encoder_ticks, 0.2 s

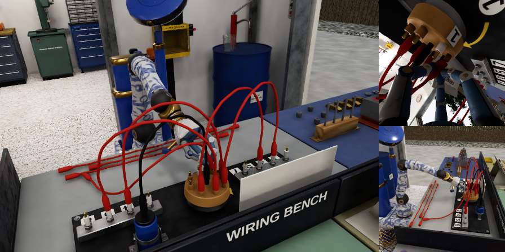R joints -11 2 -14 103 49 24 -157, 635 47 123, 82 26 -51, -39 91 -16, 10, tips 0 -20 145, -2 7 142, -11 3 142. Torso joints 267. Base. Camera 1258 -283 592, -82 36 -45, 42 91 -4
1923,2074,1886,3224,2603,2326,259,10,0,-20,145,-2,7,142,-11,3,142,267,0,0,2048

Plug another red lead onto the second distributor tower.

1922,2083,1887,3224,2602,2331,262,23,0,9,127,-24,-14,116,19,-11,118,266,0,0,2048
